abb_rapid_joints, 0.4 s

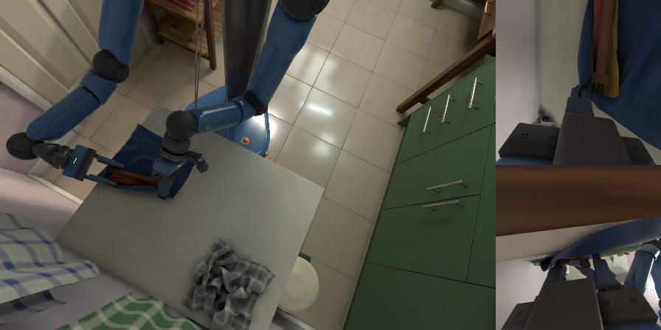R joints 7 37 58 62 -110 86, 602 -95 802, -19 86 -47, -98 -22 0, 47. L joints -23 9 118 -16 -84 -72, 580 72 829, 71 0 -71, -71 1 -71, 3. Torso joints 515. Base. Camera 606 305 1521, -30 -6 -95, -44 89 8
T_ROB_R: MoveAbsJ [7.2,37.3,58.5,62.1,-110.1,85.8], vmax, fine, tool0;
T_ROB_R: g_MoveTo 47.3;
T_ROB_L: MoveAbsJ [-22.7,9.1,117.5,-15.8,-84.0,-72.3], vmax, fine, tool0;
T_ROB_L: g_MoveTo 2.9;
Set_torso [515.0];
Set_base [0.0,0.0,0.0];

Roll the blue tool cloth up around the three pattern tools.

T_ROB_R: MoveAbsJ [7.0,39.0,55.5,61.8,-109.8,84.5], vmax, fine, tool0;
T_ROB_R: g_MoveTo 40.2;
T_ROB_L: g_MoveTo 0.0;
Set_base [0.0,-0.2,0.0];
